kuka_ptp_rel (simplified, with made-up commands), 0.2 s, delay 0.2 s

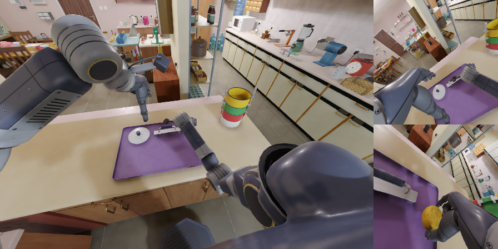R joints 10 29 -17 76 -22 -82 38, 574 -285 53, -10 -14 -99, 81 -58 0, 42, tips 15 6 124, 15 81 125, 6 45 65, -10 41 59, -22 41 53. L joints 9 101 -62 93 67 -97 61, 466 -62 417, 3 -7 -100, -95 32 -5, 96, tips 15 12 123, 21 -106 124, 4 -106 125, -13 -107 122, -28 -104 102. Torso joints 816. Base. Camera 107 -36 680, 61 -30 -73, -44 -90 0

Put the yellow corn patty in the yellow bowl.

R: PTP_REL {A1 0.99, A2 3.90, A3 1.19, A4 3.05, A5 1.22, A6 -5.46, A7 -4.38}
R: GRIP(27.2)
